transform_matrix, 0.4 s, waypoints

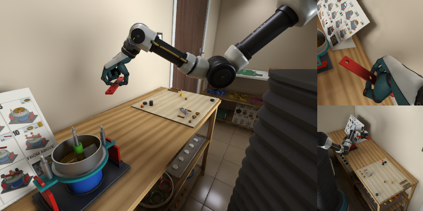R 590 -353 238, -1 -3 -100, 99 -13 0, 11, tips 18 28 107, 18 64 108, 6 45 63, -10 43 56, -22 41 51. Base. Camera 481 254 425, -10 -91 -41, -99 10 2
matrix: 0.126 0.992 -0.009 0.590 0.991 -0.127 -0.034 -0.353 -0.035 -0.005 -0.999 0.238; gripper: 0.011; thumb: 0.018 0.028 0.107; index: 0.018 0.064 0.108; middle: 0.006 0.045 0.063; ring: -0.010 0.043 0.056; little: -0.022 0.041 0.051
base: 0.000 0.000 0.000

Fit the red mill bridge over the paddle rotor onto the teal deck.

matrix: 0.126 0.992 -0.015 0.594 0.991 -0.127 -0.046 -0.343 -0.047 -0.009 -0.999 0.240; gripper: 0.000; thumb: 0.018 0.035 0.104; index: 0.020 0.055 0.104; little: -0.021 0.041 0.051
base: 0.039 0.083 -0.060
